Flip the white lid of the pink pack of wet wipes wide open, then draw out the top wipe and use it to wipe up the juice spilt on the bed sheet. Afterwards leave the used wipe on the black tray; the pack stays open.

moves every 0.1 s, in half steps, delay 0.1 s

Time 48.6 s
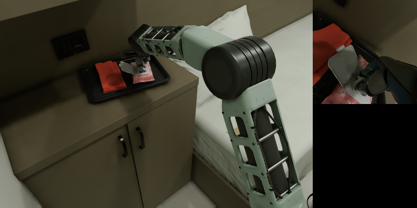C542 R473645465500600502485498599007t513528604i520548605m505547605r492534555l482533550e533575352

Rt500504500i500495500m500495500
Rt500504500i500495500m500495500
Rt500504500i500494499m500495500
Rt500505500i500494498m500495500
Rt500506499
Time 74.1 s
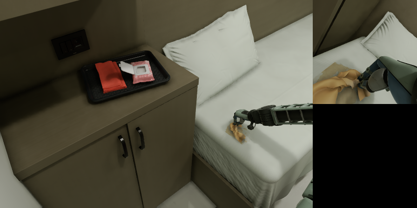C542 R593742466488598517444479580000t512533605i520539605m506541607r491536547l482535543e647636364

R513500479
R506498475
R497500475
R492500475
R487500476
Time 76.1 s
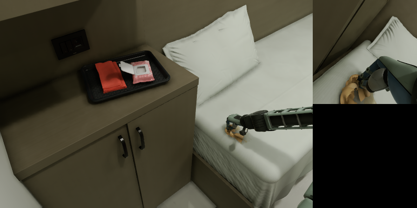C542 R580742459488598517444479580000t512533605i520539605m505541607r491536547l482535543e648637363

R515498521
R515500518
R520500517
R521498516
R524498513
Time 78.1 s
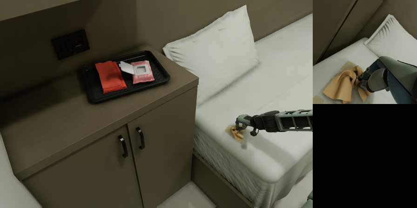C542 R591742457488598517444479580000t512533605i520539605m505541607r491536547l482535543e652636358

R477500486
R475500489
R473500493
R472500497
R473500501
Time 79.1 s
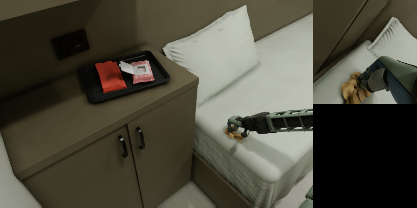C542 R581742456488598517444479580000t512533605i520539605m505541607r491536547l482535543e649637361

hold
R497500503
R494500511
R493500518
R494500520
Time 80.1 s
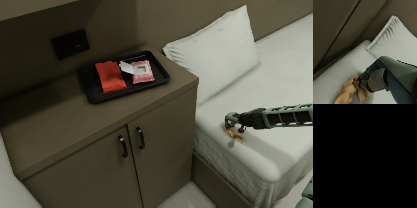C542 R579742463488598517444479580000t512533605i520539605m505541607r491536547l482535543e645637366

R508500520
R508500517
R513500516
R517500514
R520500511
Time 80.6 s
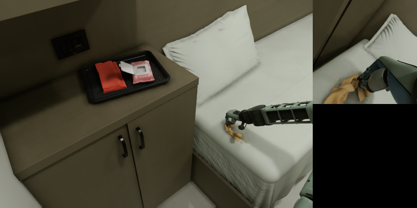C542 R582742468488598517444479580000t512533605i520539605m505541607r491536547l482535543e643637369

R520500506
R521500499
R521500493
R521500490
R518500487
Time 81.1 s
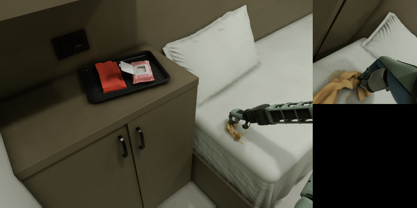C542 R587742468488598517444479580000t512534605i520539605m505541607r491536547l482535543e645637367

R520500486
R520500486
R520500489
R520500489
R521500490
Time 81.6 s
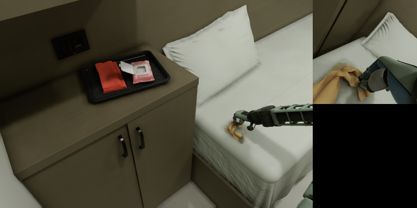C542 R592742465488598517444479580000t512534605i520539605m505541607r491536547l482535543e648637363

R521500490
R521500490
R521500490
R520500489
R520500486
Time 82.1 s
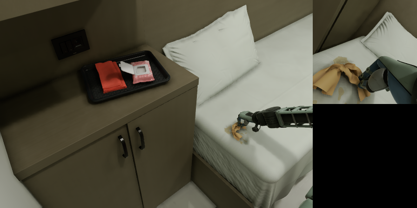C542 R597742462488598517444479580000t512534605i520539605m505541607r491536547l482535543e650637360

R518500485
R514500483
R510500482
R507500479
R506500477
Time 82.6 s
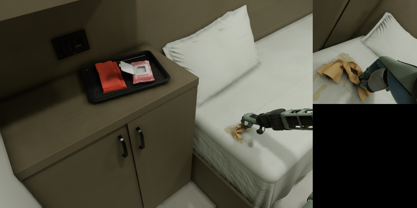C542 R600742458488598517444479580000t512534605i520539605m505541607r491536547l482535543e653636356

R502500476
R497500477
R494500480
R492500480
R489500480
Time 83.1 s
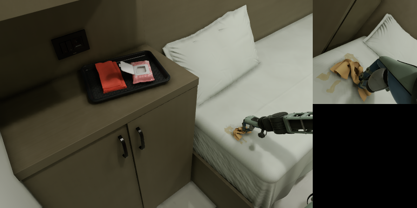C542 R599742453488598517444479580000t512534605i520539605m505541607r491536547l482535543e656636352

R487500482
R486500483
R485500484
R485500484
R483500483
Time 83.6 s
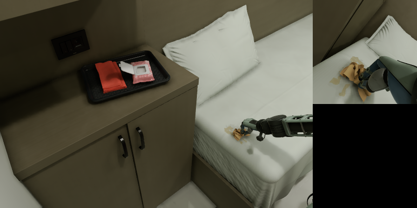C542 R596742449488598517444479580000t512534605i520539605m505541607r491536547l482535543e657636351

R483500483
R485500482
R487500482
R490500482
R490500479
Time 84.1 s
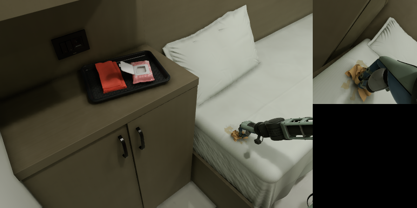C542 R592742444488598517444479580000t512534605i520539605m505541607r491536547l482535543e658636349

R492500477
R493500479
R493500479
R494500483
hold
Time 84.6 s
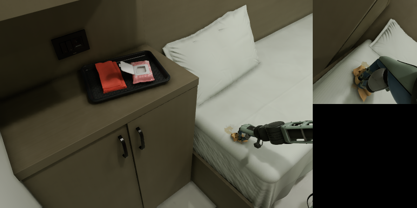C542 R590742439488598517444479580000t512534605i520539605m505541607r491536547l482535543e659636346

hold
hold
R499500493
R499500484
R503498477
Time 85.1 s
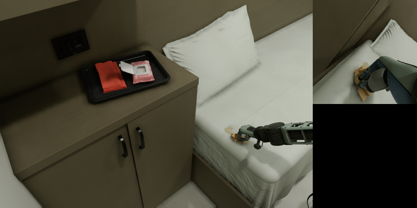C542 R590742438488598517444479580000t512534605i520539605m505541607r491536547l482535543e660636345

R506498475
R510500482
R517500492
R521498499
R518500507
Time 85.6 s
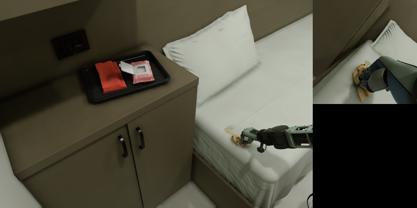C542 R593742434488598517444479580000t512533605i520539605m505541607r491536547l482535543e662636341

R507500516
R496498518
R490498518
R486500517
R483498517
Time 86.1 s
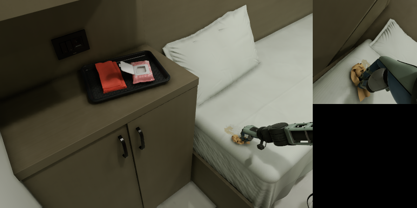C542 R592742439488598517444479580000t512533605i520539605m505541607r491536547l482535543e660636345

R482498515
R483500514
R483500514
R482498515
R483498514
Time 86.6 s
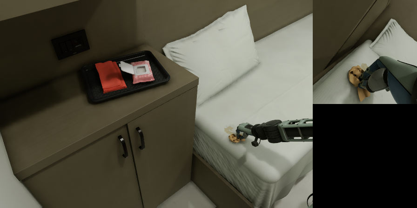C542 R588742443488598517444479580000t512533605i520539605m505541607r491536547l482535543e657636350

R483500514
R483500514
R483500514
R483500514
R483498517
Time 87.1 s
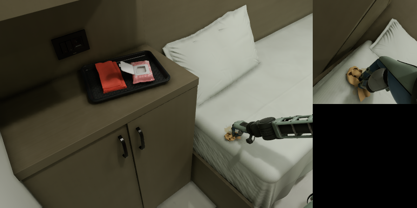C542 R583742447488598517444479580000t512533605i520539605m505541607r491536547l482535543e654636355

R486498517
R486500517
R487500518
R489498520
R489498520
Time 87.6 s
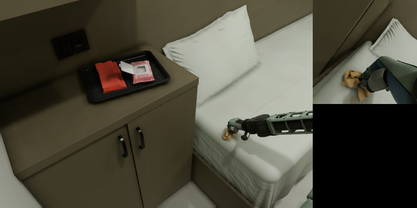C542 R579742453488598517444479580000t512533605i520539605m505541607r491536547l482535543e650636360

R491498520
R491498520
R494500523
R498498521
R503498520
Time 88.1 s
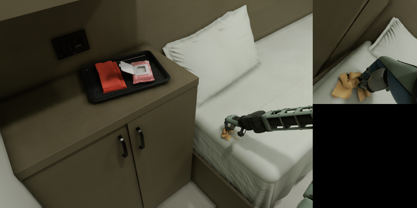C542 R577742458488598517444479580000t512533605i520539605m505541607r491536547l482535543e646636365

R510500518
R515498516
R520498511
R521500504
R524498499
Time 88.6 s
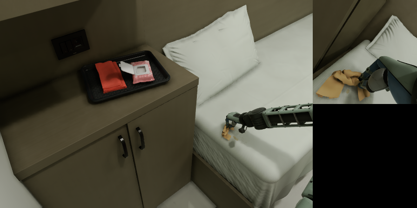C542 R581742462488598517444479580000t512534605i520539605m505541607r491536547l482535543e646636366

R524498493
R518498487
R510498482
R507498476
R502498476
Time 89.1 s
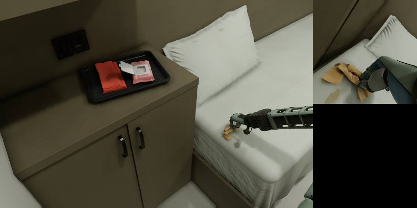C542 R585742459488598517444479580000t512533605i520539605m505541607r491536547l482535543e649636361

R494500477
R490500479
R487498482
R483500486
R479500490
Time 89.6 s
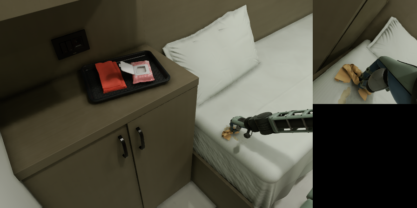C542 R583742454488598517444479580000t512533605i520539605m505541607r491536547l482535543e650636360

R477498497
R477498506
R480500511
R484500515
R489498520
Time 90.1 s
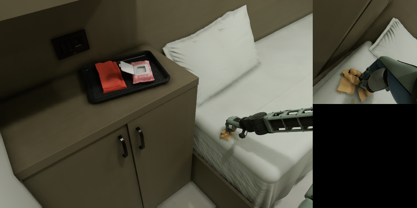C542 R578742455488598517444479580000t512533605i520539605m505541607r491536547l482535543e648636362

R493498521
R498500521
R503498523
R507498521
R511500520
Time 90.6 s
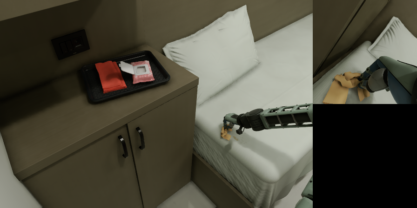C542 R577742462488598517444479580000t512533605i520539605m505541607r491536547l482535543e644636367

R514500517
R518498513
R521498510
R523498506
R524498502
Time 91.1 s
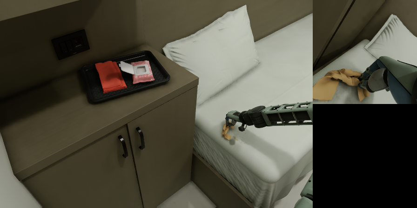C542 R582742465488598517444479580000t512533605i520539605m505541607r491536547l482535543e644636367

R524498499
R520492497
R517482497
R517470497
R520456497
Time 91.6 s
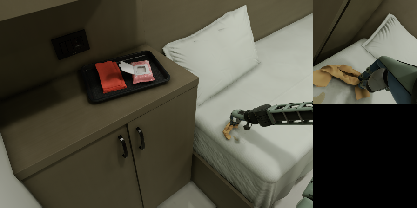C542 R587739465488598517444479580000t512533605i520539605m505541607r491536547l482535543e646634364

R524438496
R527428490
R528424486
R528426483
R524434485
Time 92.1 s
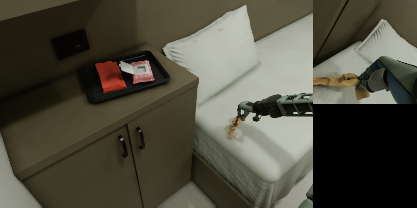C542 R594721462488598517444479580000t512533605i520539605m505541607r491536547l482535543e645619356

R517454489
R509474494
R504488496
hold
hold
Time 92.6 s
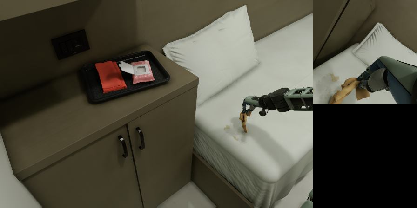C542 R597714461488598517444479580000t512533605i520539605m505541607r491536547l482535543e644613352

hold
hold
hold
hold
hold
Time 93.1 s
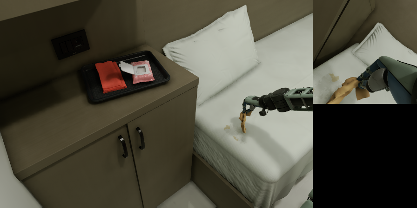C542 R597714461488598517444479580000t512533605i520539605m505541607r491536547l482535543e644614352

hold
R493510499
R484524499
R475538497
R467548496
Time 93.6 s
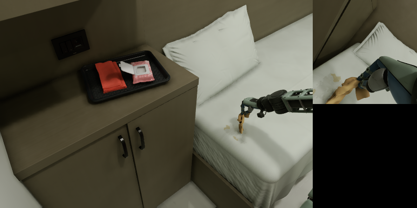C542 R594718461488598517444479580000t512533605i520539605m505541607r491536547l482535543e644615354

R465550496
R466552497
R469550497
R469550500
R476542504
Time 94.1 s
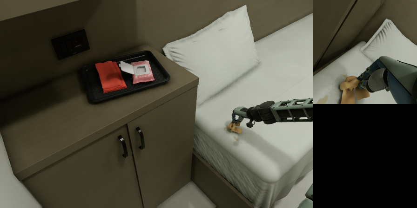C542 R585734460488598517444479580000t512533605i520539605m505541607r491536547l482535543e646629361

R486534508
R491526508
R493522510
R494510514
R493502516
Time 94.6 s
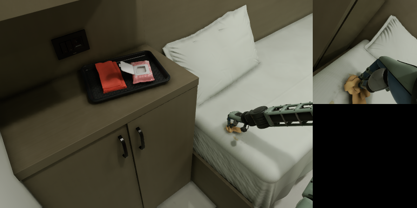C542 R582741464488598517444479580000t512533605i520539605m505541607r491536547l482535543e645635366

R491498517
R490498518
R489498517
R489498514
R486498514
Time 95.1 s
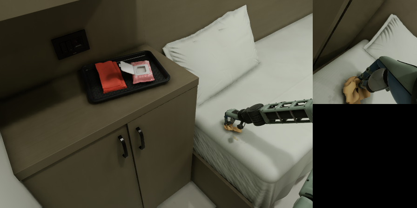C542 R579741468488598517444479580000t512533605i520539605m505541607r491536547l482535543e641636370

R486498514
R486498511
R483498508
R482498510
R482498507
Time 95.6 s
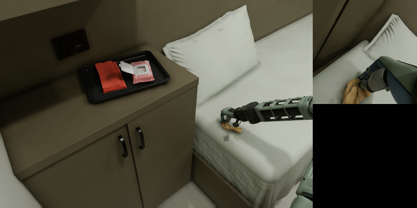C542 R574741472488598517444479580000t512533605i520539605m505541607r491536547l482535543e637636374

R484498499
R486498491
R493498484
R500498480
R507498479
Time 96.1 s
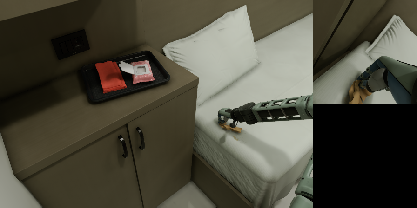C542 R572741469488598517444479580000t512533605i520539605m505541607r491536547l482535543e638635373

R507498479
R510498479
R511498480
R513498482
R514498483
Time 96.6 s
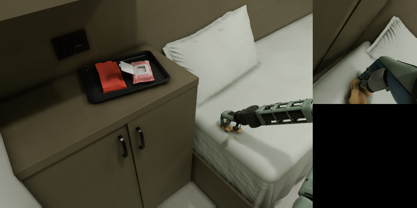C542 R575741464488598517444479580000t512534605i520539605m505541607r491536547l482535543e641635369

R513498485
R514498483
R514498483
R513498482
R510496482
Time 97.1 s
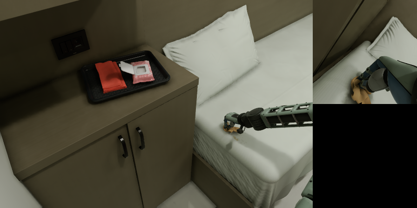C542 R578741460488598517444479580000t512534605i520539605m505541607r491536547l482535543e645635365

R511496480
R510498479
R509498480
R509498480
R507498479
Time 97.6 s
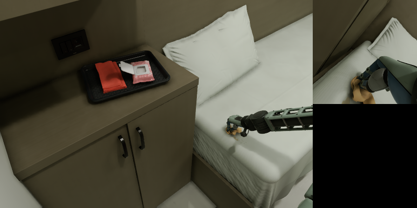C542 R581741455488598517444479580000t512534605i520539605m505541607r491536547l482535543e648634361

R507498479
R506498480
R507498479
R507496479
R509496480
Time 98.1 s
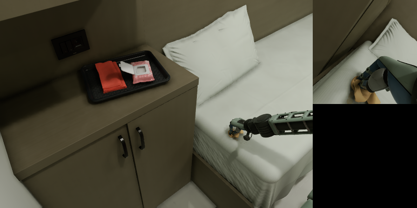C542 R582741449488598517444479580000t512534605i520539605m505541607r491536547l482535543e652634357

R509498480
R510498482
R510498482
R511498480
R513498482
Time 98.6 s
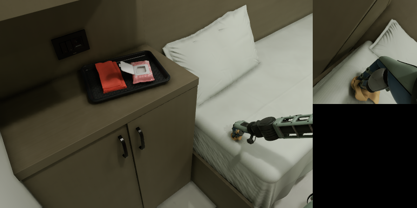C542 R585741444488598517444479580000t512534605i520539605m505541607r491536547l482535543e655634353

R511498483
R513498482
R513498482
R513498482
R513498482
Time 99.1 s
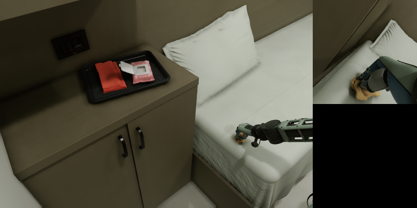C542 R588741440488598517444479580000t512534605i520539605m505541607r491536547l482535543e657634349

R513498482
R513498482
R513498482
R513498482
R511496483
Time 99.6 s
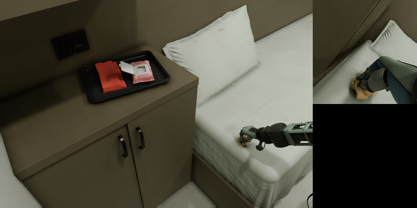C542 R592741435488598517444479580000t512534605i520539605m505541607r491536547l482535543e660634343

R509482486
R507466487
R509448489
R511432489
R516418496
